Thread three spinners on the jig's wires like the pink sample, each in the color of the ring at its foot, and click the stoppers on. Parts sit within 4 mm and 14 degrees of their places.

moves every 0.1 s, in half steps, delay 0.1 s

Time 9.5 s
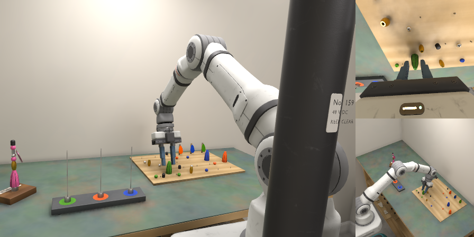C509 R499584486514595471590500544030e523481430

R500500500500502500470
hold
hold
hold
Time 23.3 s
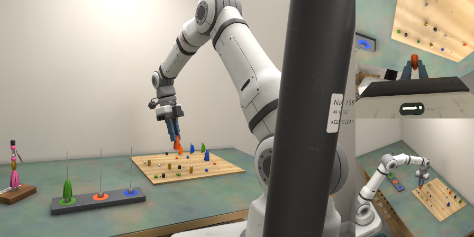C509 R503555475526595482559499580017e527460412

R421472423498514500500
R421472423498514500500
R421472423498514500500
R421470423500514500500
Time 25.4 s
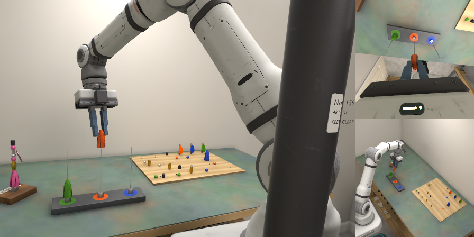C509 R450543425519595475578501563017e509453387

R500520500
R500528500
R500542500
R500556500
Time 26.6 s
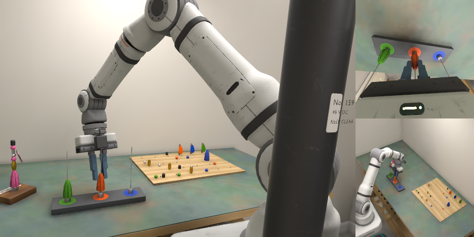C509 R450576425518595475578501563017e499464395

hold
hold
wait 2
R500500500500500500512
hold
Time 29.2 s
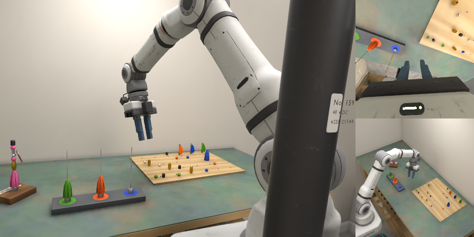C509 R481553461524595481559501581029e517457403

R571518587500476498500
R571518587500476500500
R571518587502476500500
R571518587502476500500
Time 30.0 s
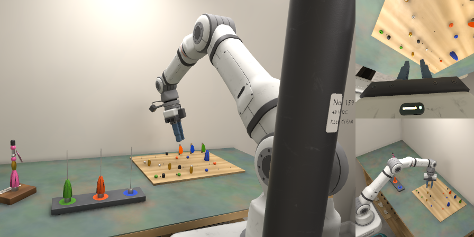C509 R512561498530595491528500596029e527469422

R571518587502476498500
R569520587502476498500
R569520587502478500500
R569520587502480500500
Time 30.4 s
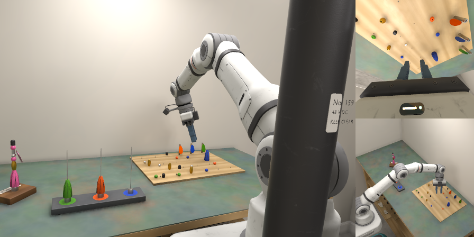C509 R527565516532595497511500599029e533479432

R567530583500486500500
R559540573500492500500
R539548547
R516544522
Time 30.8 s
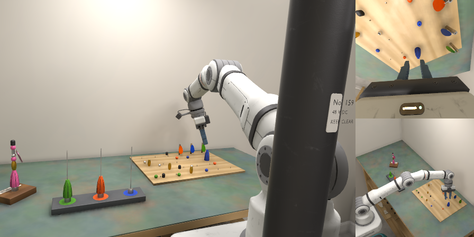C509 R541572533532595499502500600029e539496442

R504526506
hold
R500500500
hold
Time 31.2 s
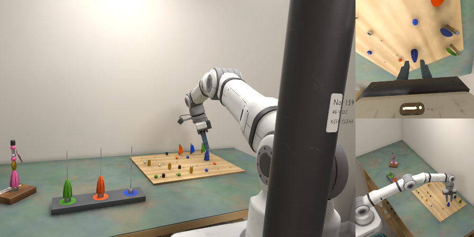C509 R542577534532595500502500600029e540502445

hold
R500506500
R500514500
R500526500
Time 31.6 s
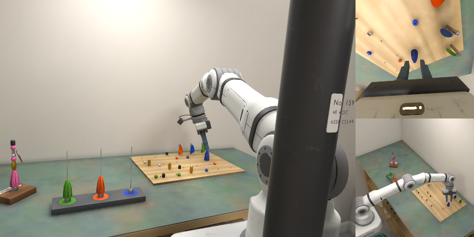C509 R542578534532595500502499600029e540502445

R500530500
R500524500
R500514500
R500508500
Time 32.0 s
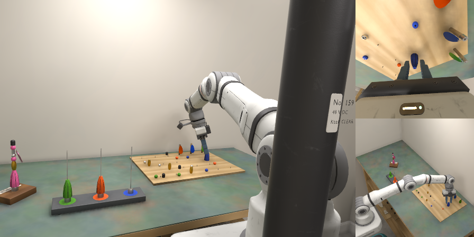C509 R542583534532595500502499600029e540504446

hold
R500502500
R500500500502500500471
hold
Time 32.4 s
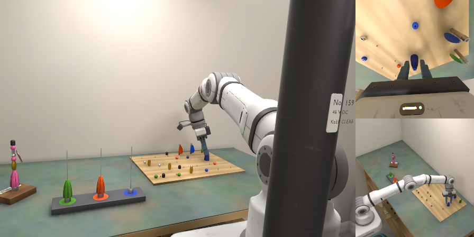C509 R542584534532595500502499600029e540505446

hold
hold
hold
hold
R498480494
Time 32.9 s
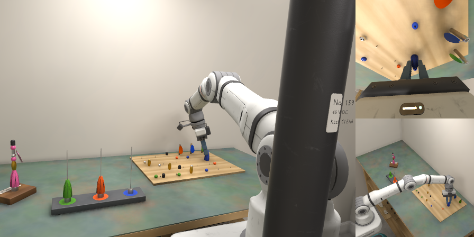C509 R542584534532595501502499600017e540504446

R492458486
R476444464500504500500
R461446443498508500500
R449452425498514500500
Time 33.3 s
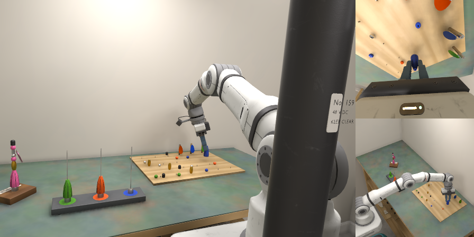C509 R540577531532595501503498600017e539497443

R443460417500520500500
R441464413500524500500
R441466413498526500500
R441466413498526500500
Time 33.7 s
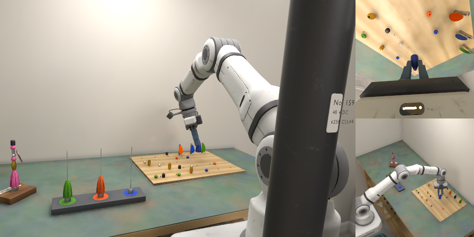C509 R528568514532595497516498599017e534480433

R441468413498526500500
R441466413498526500500
R441466415498528500500
R441466415500528500500
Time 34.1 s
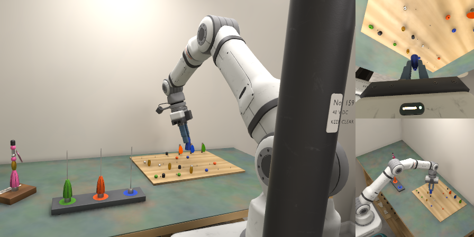C509 R515561496530595490534499594017e529469423

R439468413500526500500
R439468413498526502500
R441466415498526502500
R441466415498526500500
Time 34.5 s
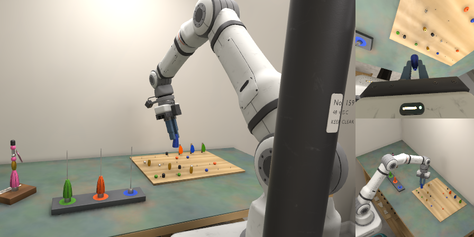C509 R502554478528595485551499586017e525460412

R439466413500526500500
R439468415500526500500
R441466415498526500500
R441466415498524502500
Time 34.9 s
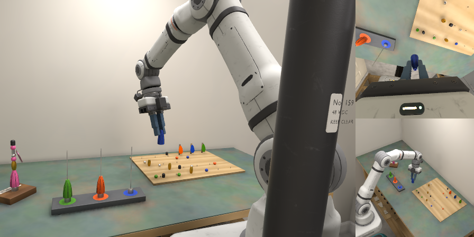C509 R490547460524595480567498575017e523453402

R439468415500520502500
R441470417500514500500
R447478425498508500500
R461498445
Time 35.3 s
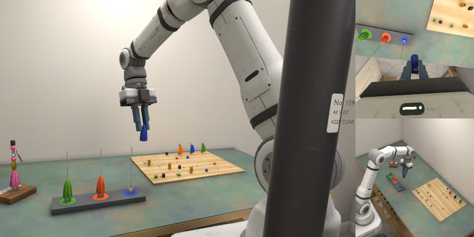C509 R477541442521595477577499564017e521449392

R478514468
R490514486
hold
R500500500
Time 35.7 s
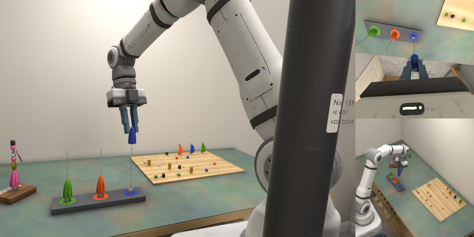C509 R471542434520595476578499563017e519448389

hold
hold
R500506500
R500512500
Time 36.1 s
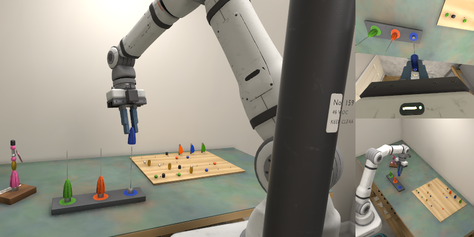C509 R471542434520595476578500563017e519448389

R500514500
R500516500
R502520500
R500528500
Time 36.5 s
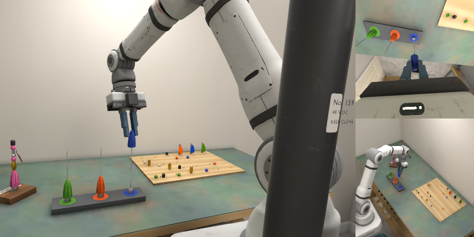C509 R471545434520595476577500563017e519449389

R500542500
R500556498
R500574500
R500586500
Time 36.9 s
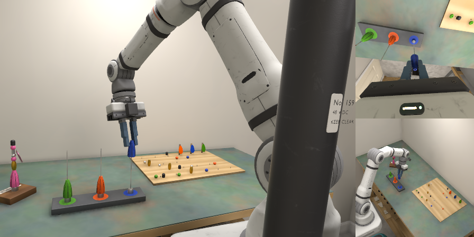C509 R471553434520595476577500563017e516451392

R500588500
R500580500
R500558500
R502538500
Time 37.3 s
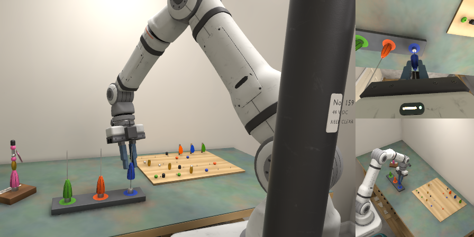C509 R471571434520595476577500563017e510458398

R502520498
R500512498
R500506500
hold
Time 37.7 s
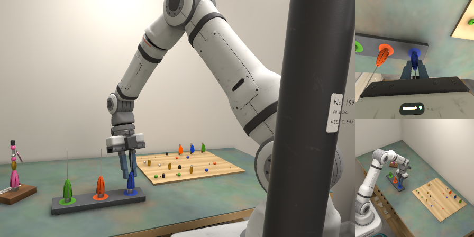C509 R471577434520595476577500563017e508460399

hold
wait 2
R500498500500500500511
hold
hold
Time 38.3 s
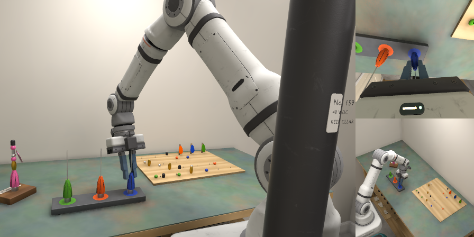C509 R471578434520595476577500563017e508460400

hold
hold
hold
R500478500
R500452500
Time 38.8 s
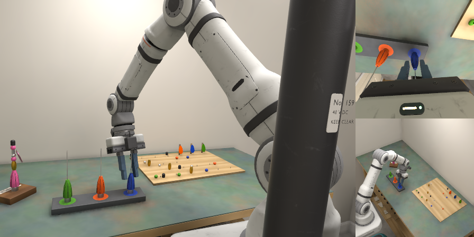C509 R471578434520595476577500563028e508460400

R500422500
R500404498
R500392500
R500392504500500500496
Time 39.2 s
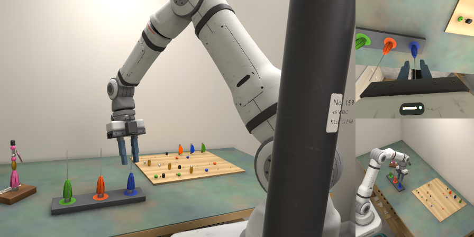C509 R471563434520595476578500563028e513454395

R502410530502502500500
R507436560504504502500
R509480586506506504500
R509520600510508506500
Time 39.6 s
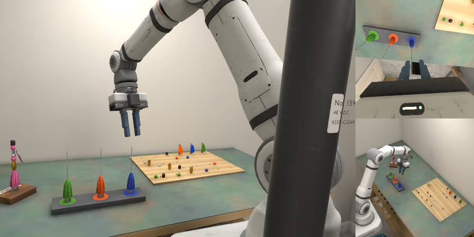C509 R472544440519596477578499562024e519450392

R509544606512510508500
R509548606512512510500
R509550604514512510500
R509550604516510510500
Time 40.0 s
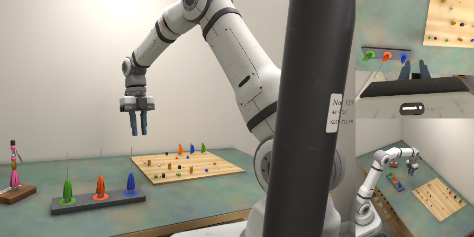C509 R474550462512598483583499556024e518456403

R509552604516510508500
R509552604514510508500
R507556602514510510500
R507560598514510510500
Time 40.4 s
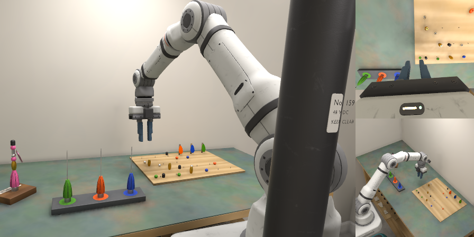C509 R476560483506600493587499550024e518466415

R509570582512508508500
R507578566508506504500
R503572540
R500556518
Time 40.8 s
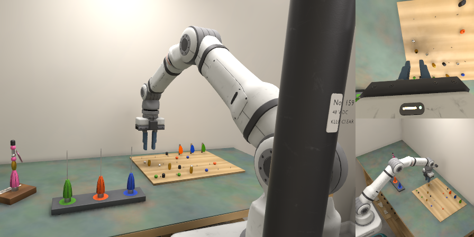C509 R478574501500600500590500544024e518479426

R500528502502500502500
R500508500
hold
hold
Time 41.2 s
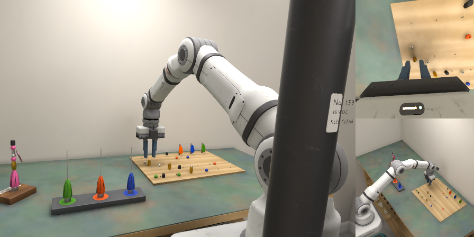C509 R478582503500600501590500544024e517483429

R500510500
R500518500
R500528500
R500530500
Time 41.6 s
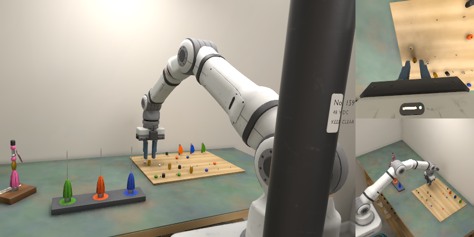C509 R478584504500600501590500544024e517484429

R500526498
R500518500
R500510500
R500504500
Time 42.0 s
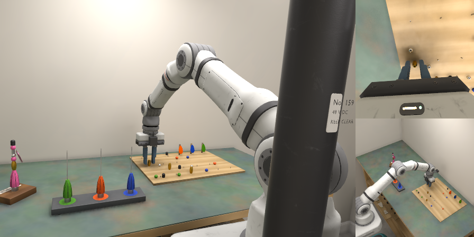C509 R478589504500600501590500544024e516487430

hold
R500500500500500500476
hold
hold
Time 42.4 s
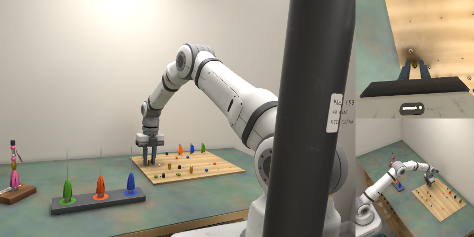C509 R478590504500600501590500544022e516488430

hold
hold
hold
R500476498
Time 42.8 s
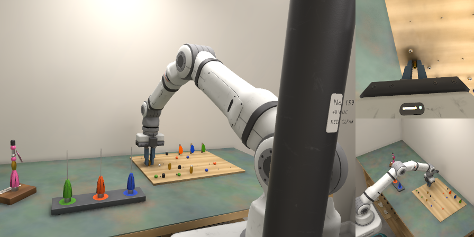C509 R478590504500600501590500544012e516488431

R498452494
R486434470
R471432444
R459438425
